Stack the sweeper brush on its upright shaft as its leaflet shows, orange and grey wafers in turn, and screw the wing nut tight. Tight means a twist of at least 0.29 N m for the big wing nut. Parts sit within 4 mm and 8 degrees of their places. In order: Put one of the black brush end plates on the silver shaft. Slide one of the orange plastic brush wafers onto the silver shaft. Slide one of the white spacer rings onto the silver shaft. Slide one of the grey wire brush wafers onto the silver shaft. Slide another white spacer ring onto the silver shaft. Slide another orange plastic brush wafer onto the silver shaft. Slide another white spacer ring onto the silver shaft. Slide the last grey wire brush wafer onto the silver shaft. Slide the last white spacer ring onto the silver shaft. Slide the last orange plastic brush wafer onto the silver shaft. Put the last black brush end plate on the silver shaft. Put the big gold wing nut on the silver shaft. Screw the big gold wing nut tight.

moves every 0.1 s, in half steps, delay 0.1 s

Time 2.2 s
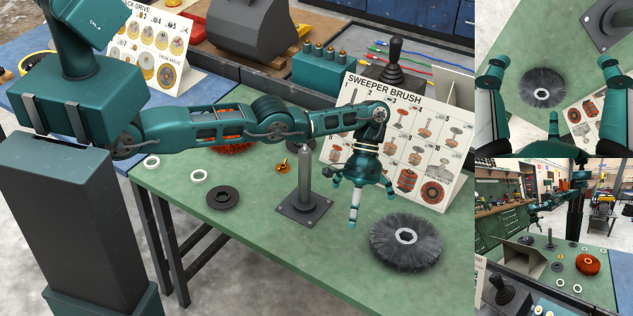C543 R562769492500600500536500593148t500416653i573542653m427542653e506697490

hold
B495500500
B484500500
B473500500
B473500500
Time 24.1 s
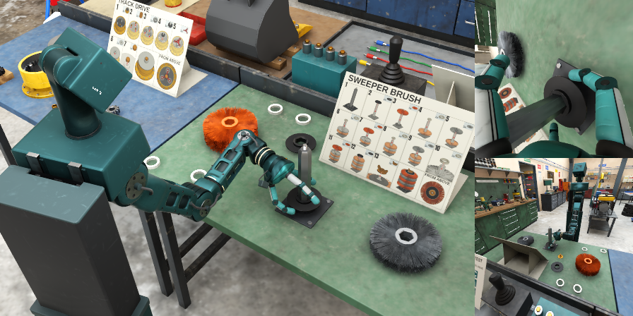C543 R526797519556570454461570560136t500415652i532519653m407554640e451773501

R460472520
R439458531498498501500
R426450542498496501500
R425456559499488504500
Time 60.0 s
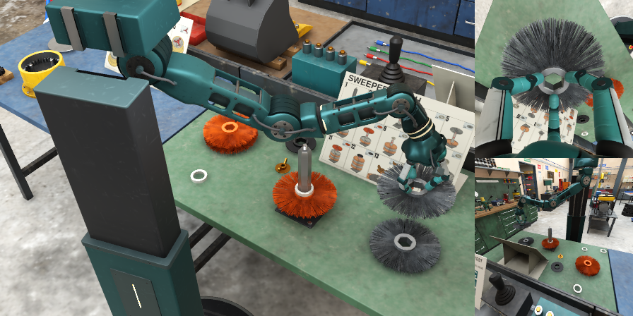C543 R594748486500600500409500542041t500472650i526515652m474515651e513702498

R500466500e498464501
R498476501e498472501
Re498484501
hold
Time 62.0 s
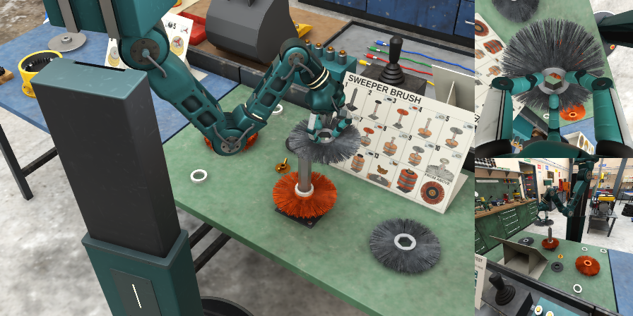C543 R538735523502600500401502517042t500472650i526515652m474515651e478725513

R447518524501494504500
R474508511
R493502504501498502500
hold
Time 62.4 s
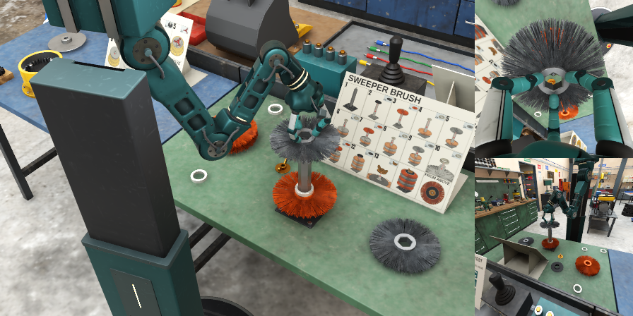C543 R529738528501600501401501513042t500472650i526515652m474515651e469729514

R500498500
hold
hold
R499494498
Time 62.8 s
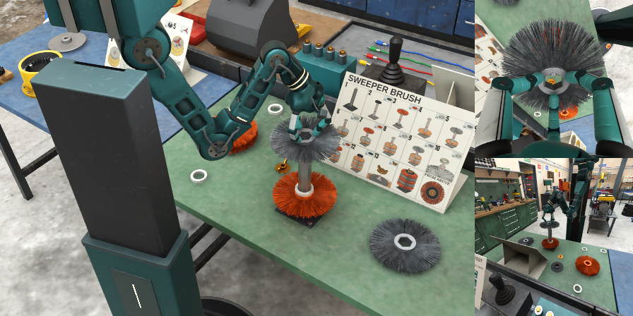C543 R529739528500600500401500513042t500472650i526515652m474515651e469729514

R499494498
hold
hold
R498516501
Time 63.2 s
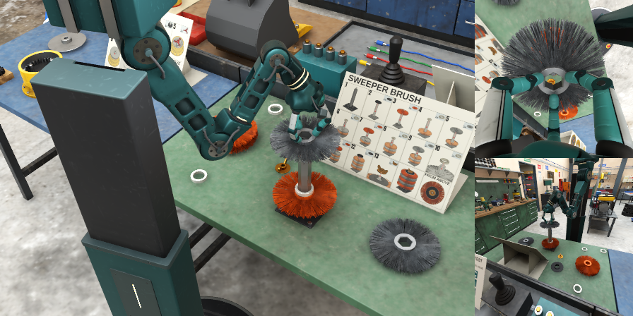C543 R529738528500600501401500513042t500472650i526515652m474515651e469729514

R499532503498502501500
R499536503
R501530502498500501500
R500526500
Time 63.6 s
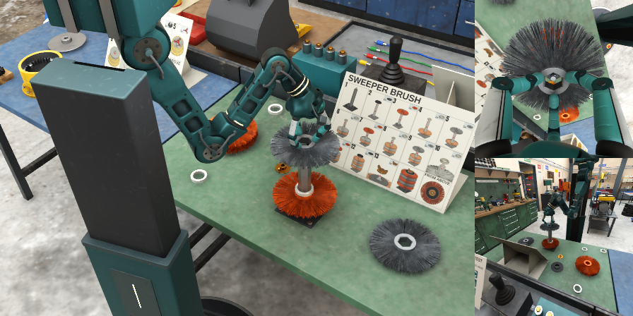C543 R529745528500600499401500513042t500472650i526515652m474515651e466730513

R499528498
R500542500
R500558500
R498570501
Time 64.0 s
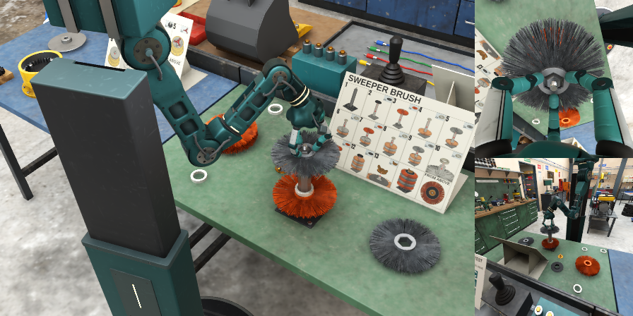C543 R529753528499600499401499513042t500472650i526515652m474515651e461731511

R500572500
R504562499
R508548497
R510532499
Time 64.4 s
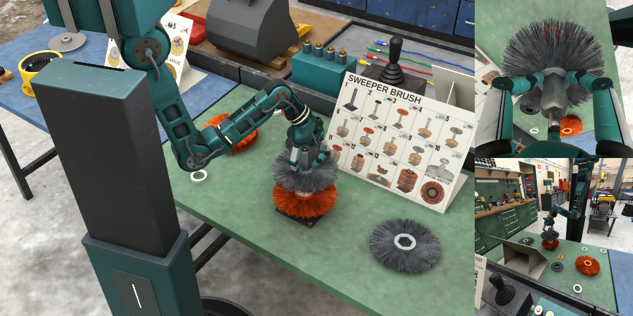C543 R529768528499600499401499513042t500472650i526515652m474515651e455733509

R512520498
hold
R512500498
hold
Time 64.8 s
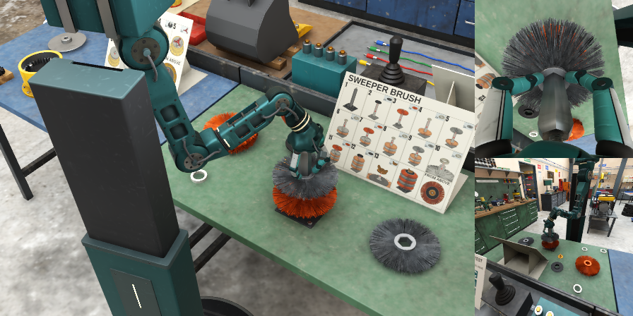C543 R529772528499600499401499513042t500472650i526515652m474515651e454733508

hold
Rt500505498i464480476
Rt500471503
hold
Rt500471502
Rt500470496
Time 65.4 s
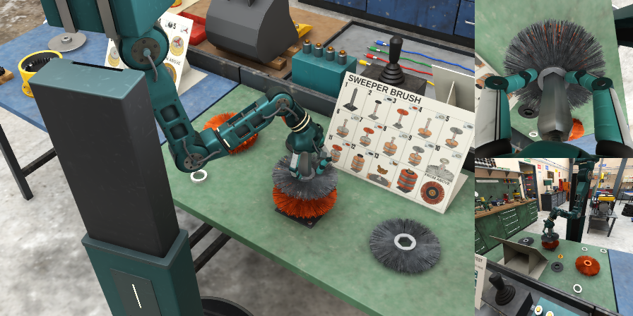C543 R529772528498600499401499513055t500452653i526515652m474515651e454733508

Rt500470494
Rt500473493
Rt500481494
Rt500487496
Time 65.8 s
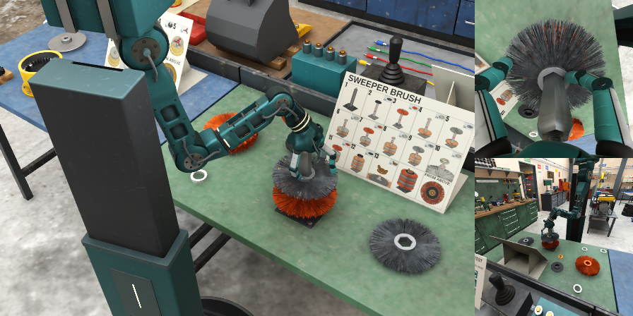C543 R529772528498600499401499513078t500417648i526515652m474515651e454733508

Rt500490497
Rt500491497
hold
Rt500508507
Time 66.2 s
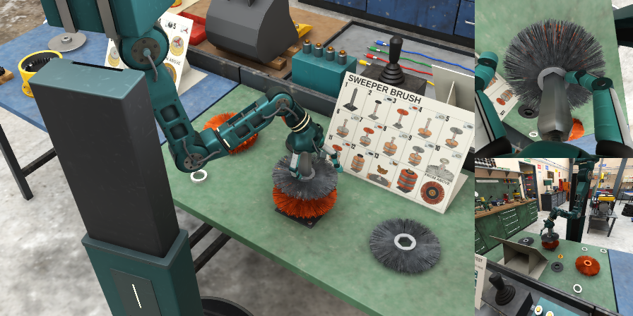C543 R529772528498600499401499513088t500402643i526515652m474515651e454733508

Rt500502503
Rt500489494
Rt500480486
Rt500482487
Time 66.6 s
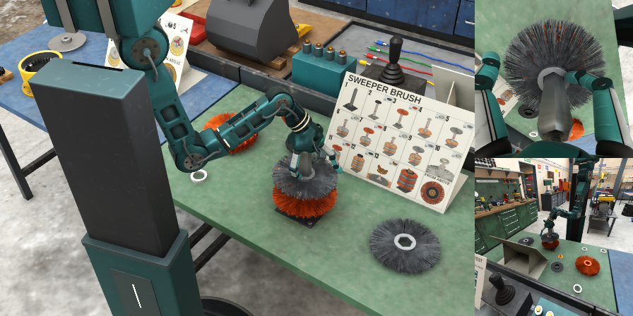C543 R529772528498600499401499513089t500400645i526515652m474515651e454733508

Rt500488490
Rt500492492
hold
Rt500497497
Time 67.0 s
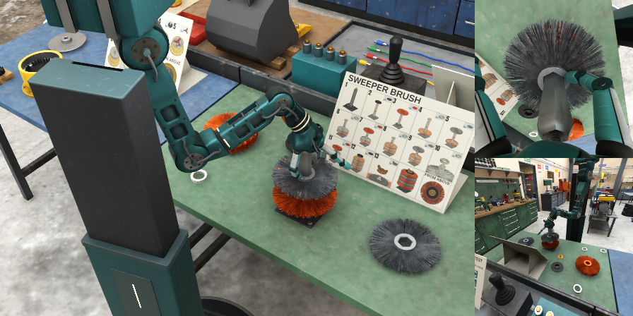C543 R529772528498600499401499513103t500380630i526515652m474515651e454733508

hold
hold
R515496499500500500500
R515496499501500504500
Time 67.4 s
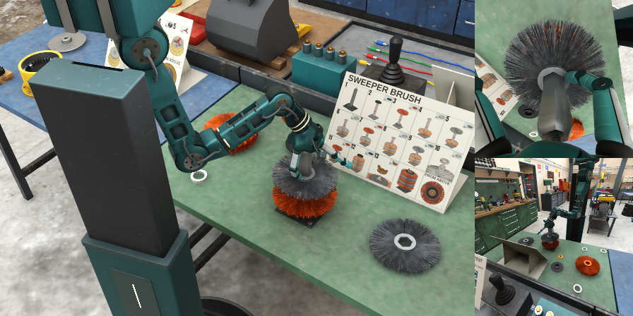C543 R529772528498600499401499513105t500377627i526515652m474515651e454733508

R516498499502500512500
R518500498503502520500
R520502497505502526500
R520504497505500532500
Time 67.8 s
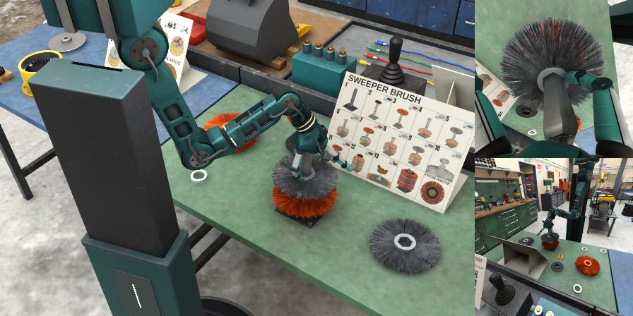C543 R530773528488599500402488513104t500378627i526515652m474515651e460732510

R523504499505500534500
R523504499505500532500
R520506497505500528500
R518508498503500520500
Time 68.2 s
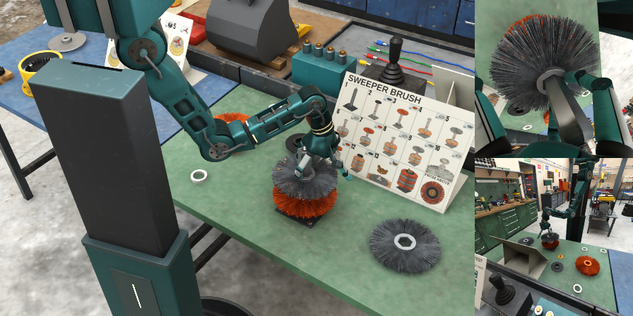C543 R530774528463593504408463512104t500378627i525515652m475515651e473727512

R518510498501502515500
R518510498502500512500
R518508498503500508500
R516508499
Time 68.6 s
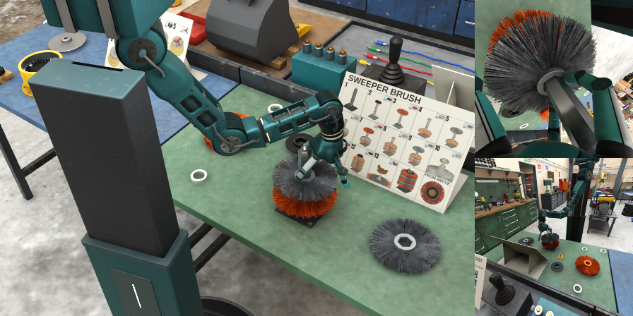C543 R530776528450586506414450512104t500378627i525514652m475515651e480724512

R516510499500500500500
R516510499501500502500
R518510498501500504500
R518510498501500504500
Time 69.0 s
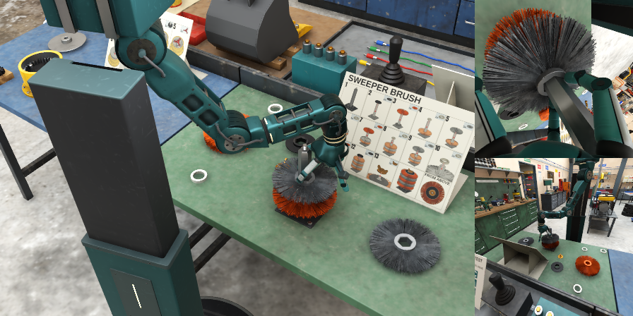C543 R530779528447584506416447512103t500378627i525514652m475515651e482723512

R518510498501500504500
R518510498501500504500
R518508498501500504500
R518510498501502502500
